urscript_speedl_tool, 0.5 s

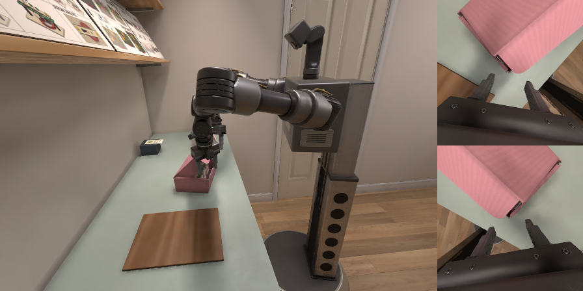R -33 419 1029, -3 98 -17, -71 10 70, 64. L -67 419 780, 2 98 18, 87 -11 49, 64. Base. Camera 552, -2 37 93, 100 5 0

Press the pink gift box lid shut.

speedl(in_tool([0.042, -0.006, -0.102, -0.13, -0.09, -0.45]), a=5) # right
rq_move(58) # right
speedl(in_tool([-0.106, -0.074, -0.133, 0.01, 0.00, 0.01]), a=5) # left
rq_move(153) # left
set_base([0.000, 0.000, 0.000])
